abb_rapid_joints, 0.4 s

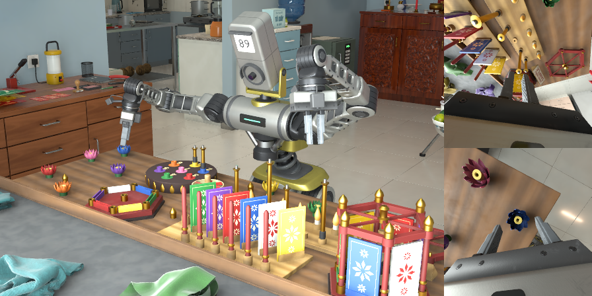R joints 143 96 -120 119 -95 108 -111, 327 -453 66, 14 -15 -98, -73 -68 0, 70. L joints 144 55 -116 64 -87 110 -128, 451 493 270, 19 23 -96, -78 62 0, 17. Torso joints 223. Base. Camera 1665 1308 680, -70 -66 -29, -68 73 -1
T_ROB_R: MoveAbsJ [142.6,95.9,-119.8,119.1,-94.8,108.0,-111.2], vmax, fine, tool0;
T_ROB_R: g_MoveTo 70.0;
T_ROB_L: MoveAbsJ [143.9,55.3,-116.3,64.4,-87.3,110.0,-128.2], vmax, fine, tool0;
T_ROB_L: g_MoveTo 17.2;
Set_torso [222.5];
Set_base [0.0,0.0,0.0];

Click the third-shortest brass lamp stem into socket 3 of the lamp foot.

T_ROB_L: MoveAbsJ [134.6,55.7,-117.5,47.0,-89.7,102.9,-140.1], vmax, fine, tool0;
Set_base [0.0,0.1,0.0];
